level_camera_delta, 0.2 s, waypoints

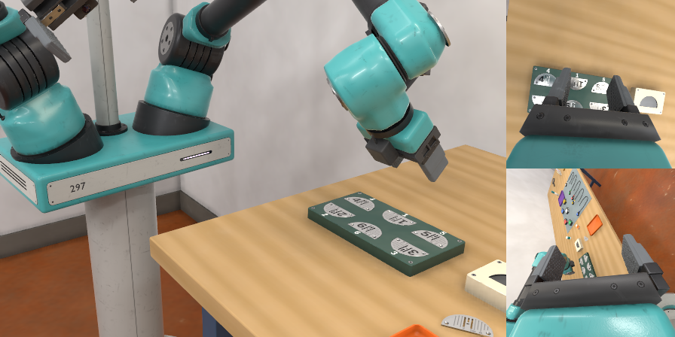R -186 82 670, 58 45 -68, -75 63 -23, 94. L 245 304 799, 55 74 38, 58 -1 -81, 60. Camera 428, 0 37 93, 100 -1 0

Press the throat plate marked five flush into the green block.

R500500500 L484487526500500500500
